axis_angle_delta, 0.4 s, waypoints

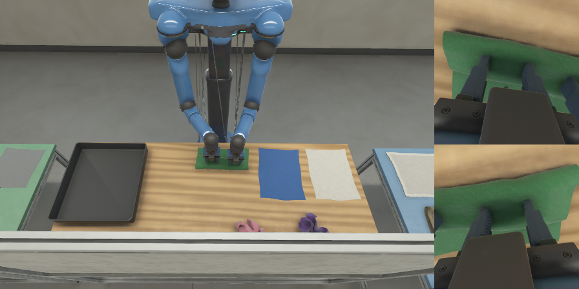R 415 -41 39, 0 1 -100, -1 -100 -1, 50. L 431 93 41, 1 -1 -100, 0 -100 1, 50. Base. Camera 1092 -19 1278, -54 1 -84, 0 100 1

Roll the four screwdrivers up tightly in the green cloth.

right position: -2.0 0.0 -0.3; rotation: -0.38 0.92 -0.06 0.4
left position: -1.9 0.1 -0.3; rotation: 0.61 0.79 -0.02 0.4
base: 0.0 0.0 0.0
